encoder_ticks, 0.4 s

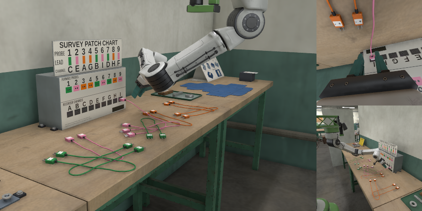R joints -37 55 79 97 -29 -79 -48, 907 -134 105, 58 -4 -81, 7 100 0, 34. Torso joints 531. Base. Camera -16 1195 449, 50 -83 -24, -86 -52 2
1627,2669,2949,3153,1721,1151,1496,34,531,0,0,2048

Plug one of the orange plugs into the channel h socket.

1512,2619,3070,3293,1750,1158,1509,34,530,0,0,2048
